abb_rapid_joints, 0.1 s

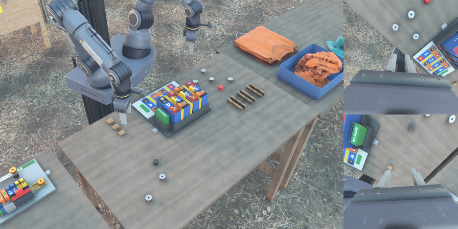R joints 11 7 -8 108 -21 59 -29, 370 -365 217, 1 0 -100, 34 -94 0, 57. L joints -11 10 -10 122 -24 51 36, 352 237 180, 0 0 -100, 33 -94 0, 23. Torso joints 584. Base. Camera 1015 -1086 1213, -35 60 -72, 86 51 0
T_ROB_R: MoveAbsJ [10.8,7.1,-8.0,108.3,-20.7,59.2,-28.7], vmax, fine, tool0;
T_ROB_R: g_MoveTo 56.9;
T_ROB_L: MoveAbsJ [-10.8,10.3,-10.1,122.0,-23.9,50.7,36.0], vmax, fine, tool0;
T_ROB_L: g_MoveTo 22.9;
Set_torso [584.2];
Set_base [0.0,0.0,0.0];

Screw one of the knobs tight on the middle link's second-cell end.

T_ROB_R: MoveAbsJ [10.8,7.1,-8.1,108.3,-20.7,59.2,-28.7], vmax, fine, tool0;
T_ROB_L: MoveAbsJ [-10.8,10.4,-10.1,121.9,-23.9,50.7,36.0], vmax, fine, tool0;
Set_base [-0.3,0.0,1.3];
